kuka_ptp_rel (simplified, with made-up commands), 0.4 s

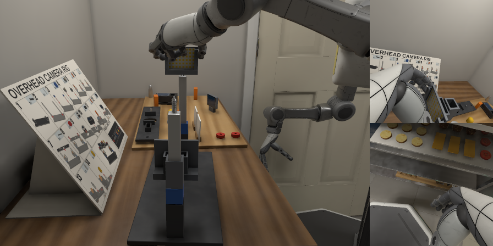R joints 2 14 -33 97 -155 86 -162, 300 -20 556, -62 1 -78, 73 36 -58, 104, tips 9 -10 133, 25 112 135, 7 113 135, -11 113 131. L joints -46 70 64 113 111 -55 43, 404 621 1105, 42 -69 -59, -85 -52 1, 74, tips 11 -5 134, 26 -95 136, 8 -96 135, -11 -47 60. Torso joints 671. Base. Camera 7 1220 1177, 51 -79 -33, -84 -54 0

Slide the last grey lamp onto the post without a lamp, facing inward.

L: PTP_REL {A1 0.45, A2 -0.65, A3 -0.95, A4 0.09, A5 -0.06, A6 0.56, A7 -0.68}
L: GRIP(59.7)
L: SET_index({index_x -1.1, index_y 0.1, index_z -0.9})
